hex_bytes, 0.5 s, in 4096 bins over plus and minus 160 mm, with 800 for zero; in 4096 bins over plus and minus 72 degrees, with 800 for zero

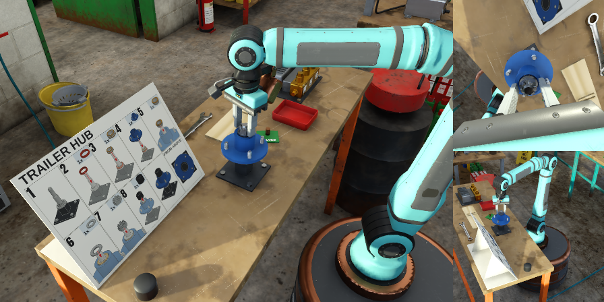R 43 619 812, 0 100 0, -65 0 76, 42. Base. Camera 1644, 0 65 76, 100 1 0

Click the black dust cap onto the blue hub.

8E879E6F27EC79E6778B3800800800
